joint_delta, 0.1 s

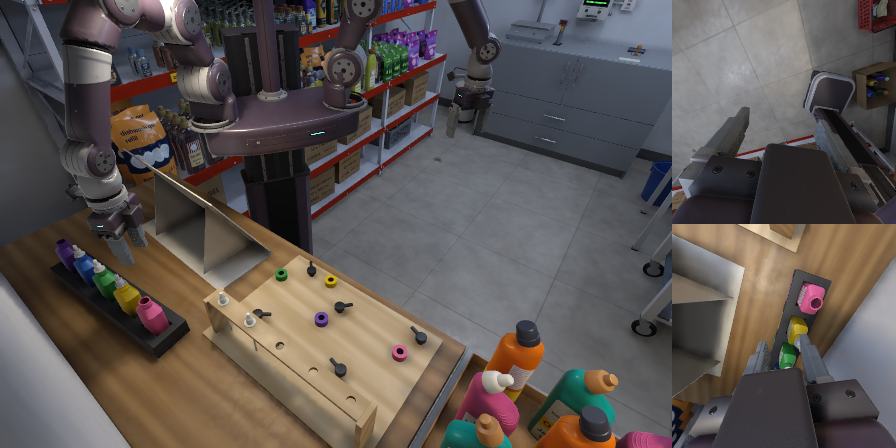R joints 39 23 34 97 0 26 -102, 344 -421 214, 0 0 -100, 89 -46 0, 44. L joints 60 16 23 105 0 36 -60, 239 499 295, 0 0 -100, 0 -100 0, 94. Torso joints 898. Base. Camera 1036 -225 762, -72 29 -64, 36 93 1

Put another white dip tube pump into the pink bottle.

R423516492480500511581500 L500501500499500500500500 B500500500
